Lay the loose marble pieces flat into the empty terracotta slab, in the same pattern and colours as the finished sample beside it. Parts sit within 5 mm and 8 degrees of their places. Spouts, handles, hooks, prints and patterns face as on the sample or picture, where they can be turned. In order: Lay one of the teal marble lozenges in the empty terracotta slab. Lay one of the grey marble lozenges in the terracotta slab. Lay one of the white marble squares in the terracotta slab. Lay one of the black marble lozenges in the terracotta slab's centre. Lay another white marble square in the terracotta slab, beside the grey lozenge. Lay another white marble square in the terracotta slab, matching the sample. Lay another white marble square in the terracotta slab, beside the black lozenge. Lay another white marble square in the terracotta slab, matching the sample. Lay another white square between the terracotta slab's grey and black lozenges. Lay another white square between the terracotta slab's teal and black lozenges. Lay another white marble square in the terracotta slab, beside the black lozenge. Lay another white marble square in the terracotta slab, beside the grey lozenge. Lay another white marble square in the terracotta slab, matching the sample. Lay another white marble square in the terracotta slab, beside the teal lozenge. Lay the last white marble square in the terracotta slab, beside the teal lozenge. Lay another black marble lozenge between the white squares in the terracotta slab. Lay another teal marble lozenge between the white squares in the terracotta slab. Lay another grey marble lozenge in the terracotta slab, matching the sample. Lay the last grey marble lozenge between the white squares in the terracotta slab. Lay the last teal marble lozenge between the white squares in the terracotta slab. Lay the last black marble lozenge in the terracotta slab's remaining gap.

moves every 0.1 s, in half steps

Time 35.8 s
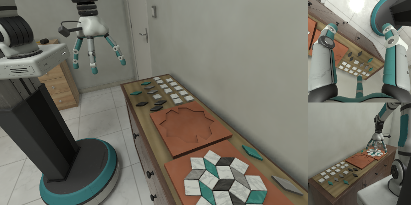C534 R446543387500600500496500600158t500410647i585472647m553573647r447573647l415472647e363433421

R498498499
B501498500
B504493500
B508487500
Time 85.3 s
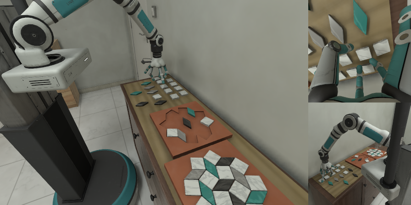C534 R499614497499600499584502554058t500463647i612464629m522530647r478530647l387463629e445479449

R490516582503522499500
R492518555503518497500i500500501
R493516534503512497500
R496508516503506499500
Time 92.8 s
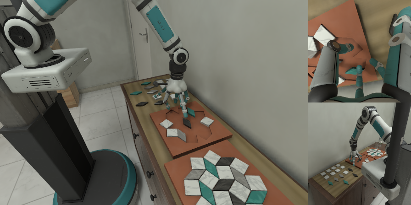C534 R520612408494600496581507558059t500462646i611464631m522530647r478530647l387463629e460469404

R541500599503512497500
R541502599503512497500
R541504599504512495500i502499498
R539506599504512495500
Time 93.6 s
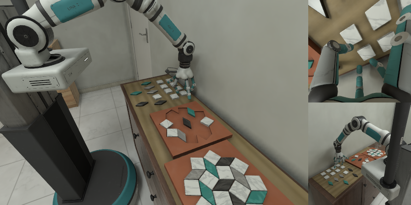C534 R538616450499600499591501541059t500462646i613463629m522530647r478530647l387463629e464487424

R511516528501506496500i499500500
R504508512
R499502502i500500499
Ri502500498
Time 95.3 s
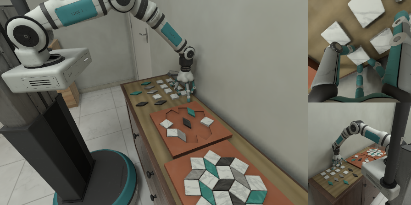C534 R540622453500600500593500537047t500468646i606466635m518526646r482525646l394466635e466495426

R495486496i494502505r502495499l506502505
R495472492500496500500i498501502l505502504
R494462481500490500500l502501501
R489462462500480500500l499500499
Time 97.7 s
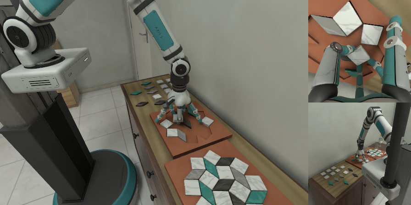C534 R521615385500600500506500600047t500467647i600467640m518525646r482525646l404469642e460470390

R499512502i504499497
R497518501t500504499i504499497l498500499
R498514499l498499499
R499508497i504499497l498499498
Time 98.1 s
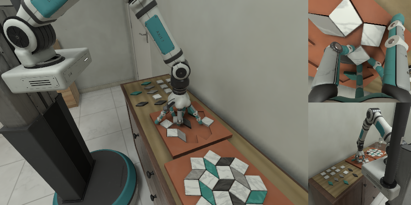C534 R521618386500600500506500600047t500467647i603467638m519525647r482525646l402468640e462472390

Rr499497499l498499499
R498500499
Rm501498499l498500499
Ri501499499l499500499
R498498499t500503499r500498500
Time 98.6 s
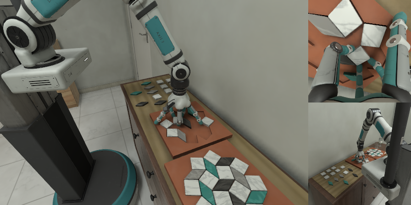C534 R521619386500600500506500600047t500467647i605466636m519525646r481525646l399468639e462473390

R498500499t500501500i501500500m500499500r500499500
Rt500499500i500501500m500500501r500501500l500500501
Rm500501500
R498498499t500499500m501501500r499501500
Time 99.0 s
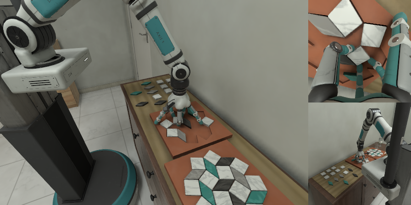C534 R521619386500600500506500600049t500466647i605467636m519526647r481526646l398467639e462473390

R498486499t500499500
R498474499t500496500i499500501m502502500r498502500
R498468506500502500500i501499499m503503500r497503500l499499499
R500470517500508500500t500498500i504498496m502503500l494498495
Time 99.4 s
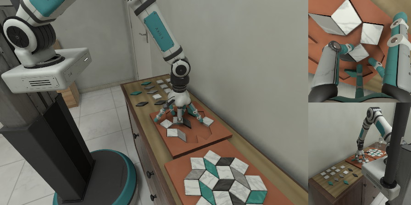C534 R521614386500600500507500600055t500462647i605466636m521528647r480528647l399467639e460470390

R504478536500516500500i505498496r498502500l493498495
R508488557500524500500i504498496l492497493
R512496582500530500500m500501500r500501500l493498494
R512498599500536500500i504499497l495498495
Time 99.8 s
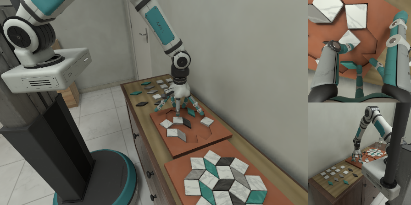C534 R523612399500600500524500597058t500462647i605465636m522530647r478530647l391464632e460469397

R512498609500538500500
R515498613500538500500
R514498615502538501500i504499497l499500499
R514498615503538499500i504499496
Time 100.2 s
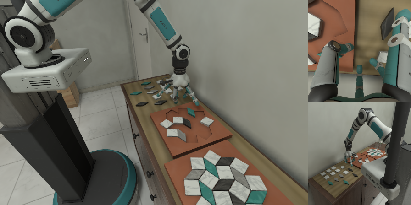C534 R526612421500600499548501588058t500462647i608465633m522530647r478530647l388463630e461472411

R514502615501538498500i504499496
R515506613501538498500i503499497
R514508610502538501500
R515508606502538501500
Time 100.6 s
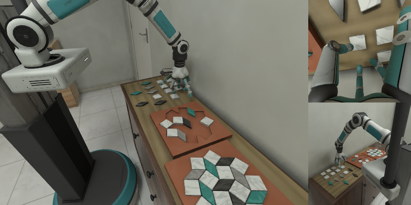C534 R530613450500600500574501567059t500462647i612464629m522530647r478530647l388464629e461480424

R512512592501538498500
R509514576501534498500
R505516553503526499500
R502518533503518499500
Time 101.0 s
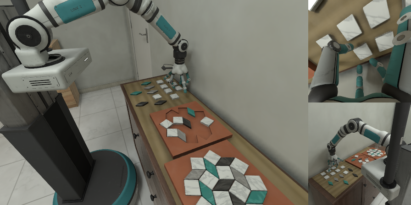C534 R533617468500600500589500546059t500462647i613464629m522530647r478530647l388464629e462490433

R501510515503510499500
hold
R499496497500500500500
hold
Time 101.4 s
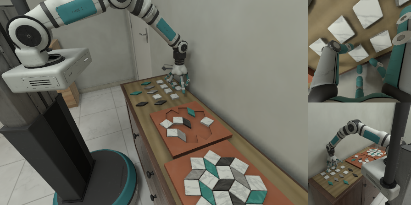C534 R533618470500600500591500542059t500462647i613464629m522530647r478530647l388464629e462492434

R499498497
R499502497t500503500m499498500r501499500
R499516497t500506500m497495500r503496500
R499528497t500506500
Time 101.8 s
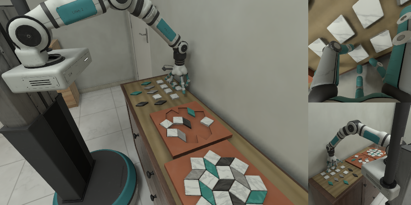C534 R533620470500600500591500542054t500465647i613464629m521529647r479529647l388464629e462493434

R499522497t500506500m497495500r503496500
Rt500502500m499500500r503496500
Rt500503499m499499500r501499500
Rt500506497i497501502m497496498r502497498l502501502
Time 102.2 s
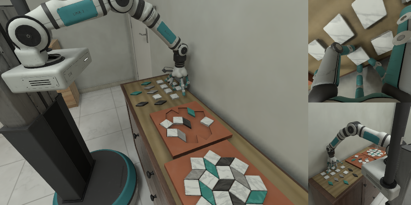C534 R534622470500600500591500542049t500467648i613464629m519526647r481526647l388464629e463495434

Rt500508497i494502505m496495498r502496498l505501504
R497502497i494502505l506502505
R497496497i494502505l506502505
R498486495i494502505l506502505
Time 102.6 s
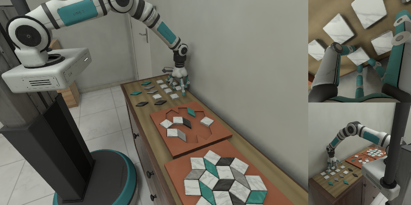C534 R534622470500600500591500542047t500468647i606466634m518526647r482526646l393465634e463495434

R495472490i494502504m497495498l506502504
R494462481501498498500i494502504m498494498l506502504
R489462462501494498500i493502504l506502504
R482466440501490498500
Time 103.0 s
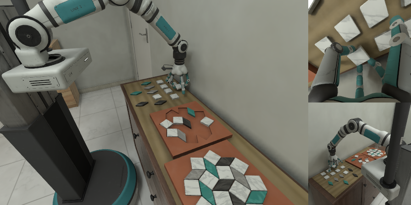C534 R532616465501600500590499544047t500468647i599468640m518526647r482526646l400468639e461487431

R478470417503488497500i495501503l505501503
R475476398503488497500l505502503
R472482389501488496500
R469486385501486496500
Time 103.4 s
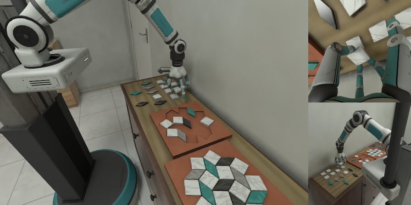C534 R527611444504600503585496552047t500468647i594469642m518526647r482526646l406469642e459474420

R470492383501486496500
R470496383501488496500
R471500386503488497500
R471504391503486497500
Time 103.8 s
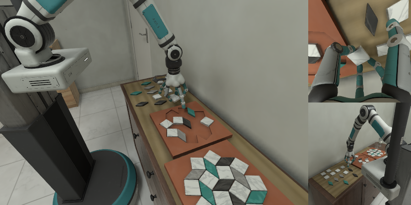C534 R521611419506600505579492561047t500468647i594469643m518526647r482526646l406470643e457466406

R475508403501486496500
R479510421501488496500
R485510445501490498500m499494498r502495499
R490510464501494498500
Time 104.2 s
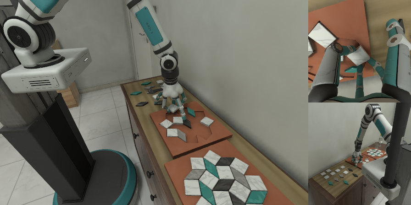C534 R516613402508599508573489567047t500468647i594469643m518526647r482526646l406470643e457464396

R494508483
hold
hold
hold
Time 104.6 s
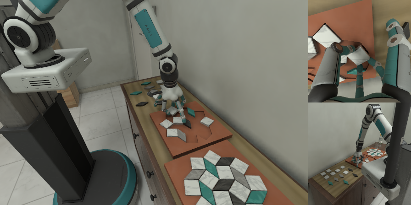C534 R516614399509599508572488568047t500468647i594469643m519525647r482526647l406470643e457465395

R499500497t500506498r501496498
R499504497500502500500i501500500r500496498l498499499
R499510497t500505498i502499499m499495499l497499499
R498512499i503499498m499496499r500497499l496499498
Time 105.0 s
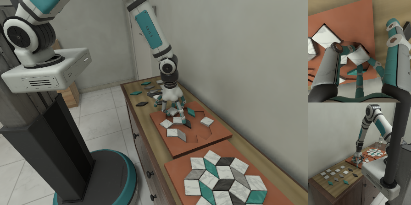C534 R516615399509599508573489568047t500468647i595469642m519525646r482526646l406470642e458466395

R498510499i503499498m500496499l497499498
R498506499i503499498l497499498
Ri503499498
R499500497r500497500
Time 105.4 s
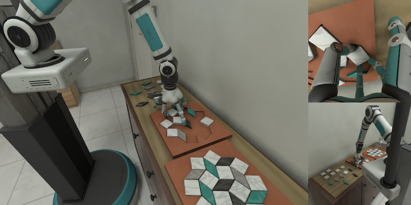C534 R516618399508599508573489568047t500468647i598468640m519525647r482526646l401468640e459467395

Ri502500499l498499499
Ri502500499
R498498499t500504499m500497499r500498499
Rt500501500i499500500m500499500r500499500l501500500
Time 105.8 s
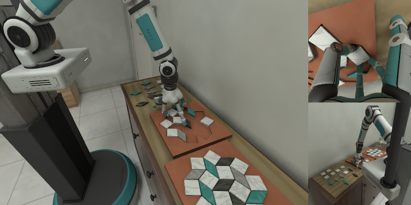C534 R516618399509599508573489568047t500468647i601468639m519525647r482526647l399467639e459467395

R498500499t500499500m500501500r500501500l502501501
Rr499501500
R498496499t500499500m501501500
R498486499m501501500r499501500
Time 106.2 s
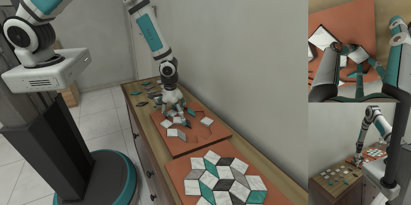C534 R516618399508599508573489568049t500466647i599468639m519526647r481527647l401468640e459467395

R498476499t500497500m502503500r498503500
R500470506500502500500t500496500i505498497m503504500r497504500l495498497
R500472517t500497499i509497494r498503500l491497493
R503484537499506502500i510497493m501502500l490497492
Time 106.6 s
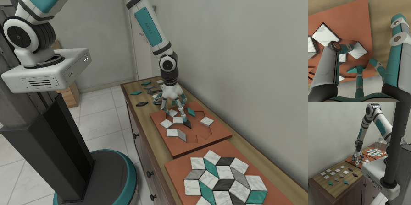C534 R516612401509599508573489567058t500463647i604466636m522529647r479530647l396466637e456464396

R508494559499510504500i508498494l492497493
R509498583499514504500i505498496
R511498600497514501500l497499497
R513498612497514501500i501500499
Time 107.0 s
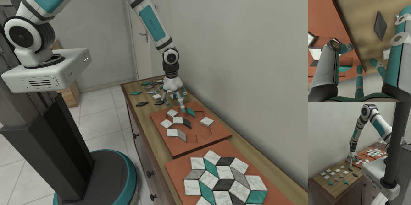C534 R519612419507600505580491560059t500462646i612463630m522530647r478530647l389464630e457465407

R513498618499516504500
R513498618499516504500i501500499
R513498616499516504500
R515500617499516502500i503499497
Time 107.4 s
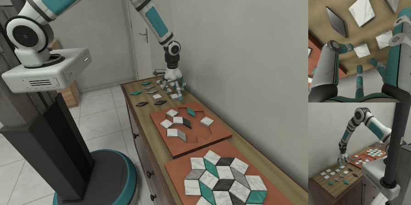C534 R522612445504600502587495550059t500462646i611464631m522530647r478530647l388464629e457471422

R513504616499516502500
R511508616500514504500
R512510609500514504500
R510512596499514502500
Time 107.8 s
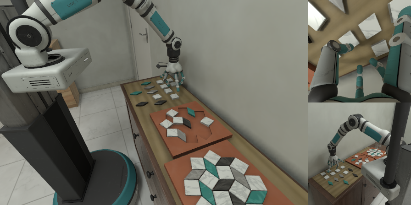C534 R525613469502600501591498541059t500462646i612464631m522530647r478530647l388464629e458483435

R509514578499514502500
R506516556501512503500
R504518534502508501500
R501510513
